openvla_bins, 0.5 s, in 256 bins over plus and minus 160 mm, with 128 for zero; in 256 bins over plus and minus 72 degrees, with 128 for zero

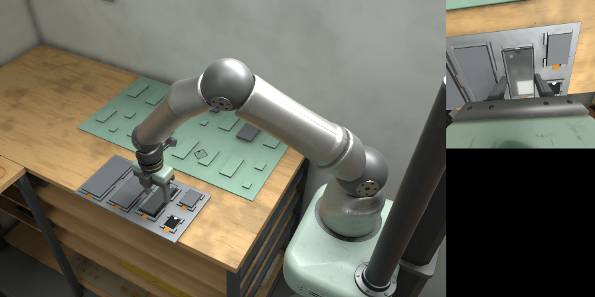R -193 134 1243, 2 73 68, 86 33 -38, 59. Base. Camera 990, -1 -73 -69

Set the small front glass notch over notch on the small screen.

128 139 138 128 127 128 128 128 128 128
